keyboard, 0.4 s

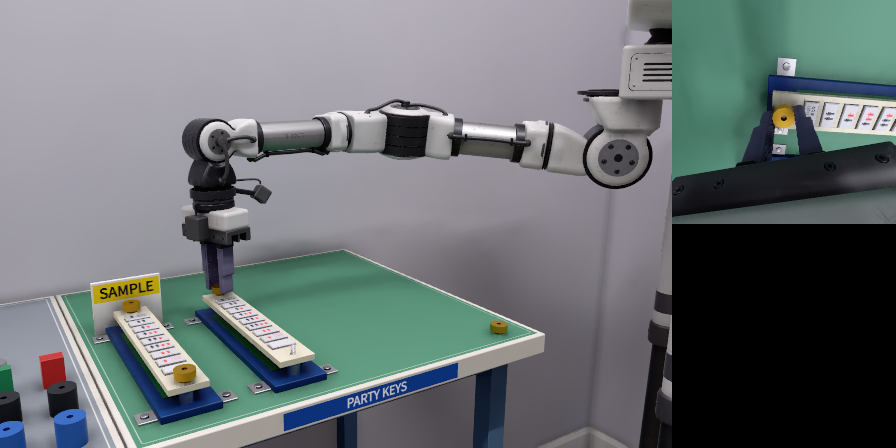R -186 310 949, 2 100 -1, 75 -2 -66, 24. Base. Camera 1186, 0 22 98, 100 1 0

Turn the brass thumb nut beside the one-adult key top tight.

> q2 z15
